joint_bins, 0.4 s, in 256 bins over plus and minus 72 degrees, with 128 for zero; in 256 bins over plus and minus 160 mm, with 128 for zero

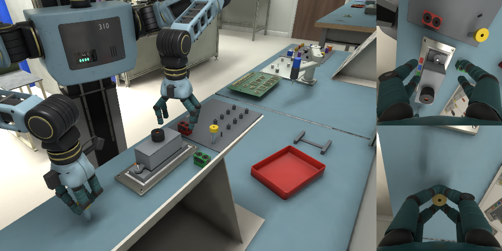R joints 88 45 -93 86 -91 85 -164, 533 -228 59, 0 0 -100, 90 43 0, 0, tips 19 -3 130, 19 4 130, -19 4 130, -19 -2 129. L joints 116 29 -117 103 -70 72 99, 452 89 116, 1 0 -100, 83 55 1, 77, tips 18 46 131, 19 -47 131, -19 -47 131, -19 47 131. Torso joints 680. Base. Camera 997 -270 508, -68 50 -53, 60 80 -2

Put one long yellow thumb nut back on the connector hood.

128 128 128 128 128 128 128 0 128 128 128 128 128 128 128 128 128 128 128 128 128 144 120 122 125 129 139 87 128 115 128 128 140 128 128 140 128 128 116 128 128 128 128 128
